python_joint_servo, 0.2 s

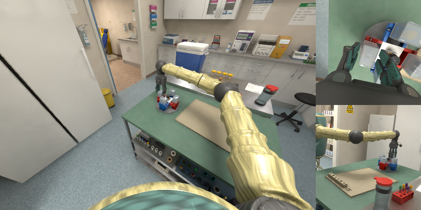R joints 89 33 94 70 88 94 84, 928 -208 133, -1 -1 -100, -72 -69 1, 54. Torso joints 653. Base. Head -12 40. Camera 134 -18 651, 75 -15 -64, -20 -98 0
arm.servo_j([1.562, 0.568, 1.638, 1.229, 1.540, 1.636, 1.465])
arm.gripper.move(0.054)
torso.move(0.653)
base.move(0.000, 0.000, 0.000)
head.move(-0.201, 0.694)

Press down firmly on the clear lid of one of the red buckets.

arm.servo_j([1.553, 0.569, 1.633, 1.232, 1.536, 1.622, 1.466])
head.move(-0.199, 0.694)
